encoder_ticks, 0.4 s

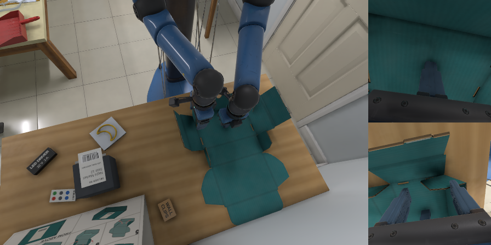R joints -14 12 86 0 -99 -75, 493 -109 90, -1 0 -100, -100 1 1, 73. L joints -25 26 52 0 -78 24, 528 11 15, 1 0 -100, 2 100 0, 0. Torso joints 786. Base. Camera 712 -263 699, -32 15 -93, 29 95 6
1888,2186,3027,2053,922,1192,73,1769,2342,2640,2047,1166,2317,0,786,0,0,2048

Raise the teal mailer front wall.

1898,2236,2935,2051,971,1181,73,1770,2348,2601,2048,1191,2315,0,784,0,0,2048
